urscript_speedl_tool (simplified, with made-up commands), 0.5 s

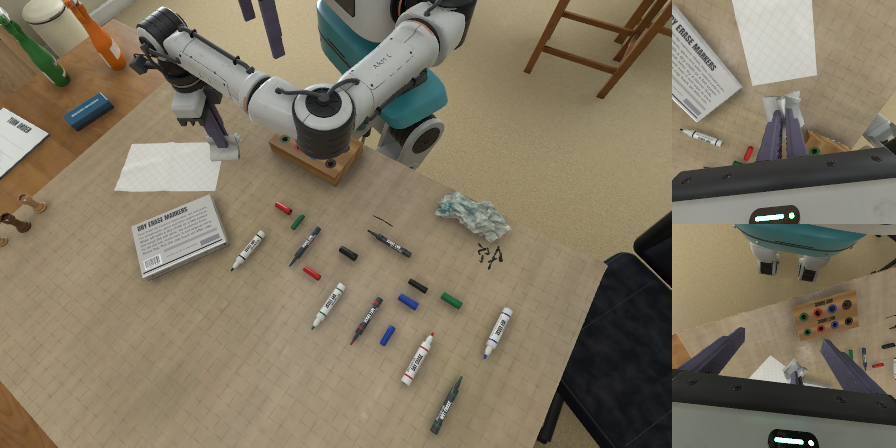R -179 464 659, 0 100 0, 51 0 -86, 128. L -297 614 513, 0 100 0, 4 0 100, 7. Camera 1598, -6 90 43, 100 7 0

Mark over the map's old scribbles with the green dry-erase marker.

right: speedl(in_tool([0.001, 0.025, 0.000, 0.00, 0.00, -0.08]), a=5)
right: rq_move(0)
left: speedl(in_tool([-0.028, -0.030, 0.000, 0.00, 0.00, -0.08]), a=5)
left: rq_move(241)
